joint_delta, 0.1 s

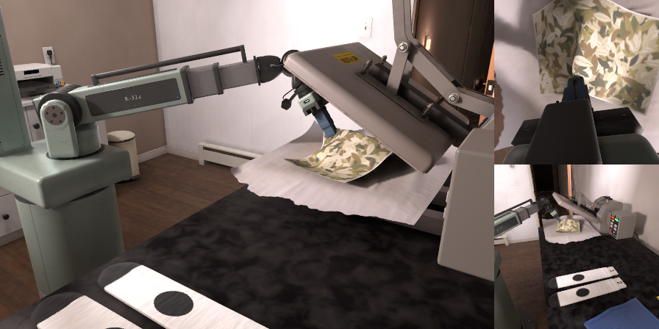R joints 52 99 66 84 -16 -71 30, 464 -622 173, 9 -54 -84, -99 -16 0, 6. Camera -548 -1088 489, 75 56 -35, 60 -80 -2

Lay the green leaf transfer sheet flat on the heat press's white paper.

R500500500500500500500540
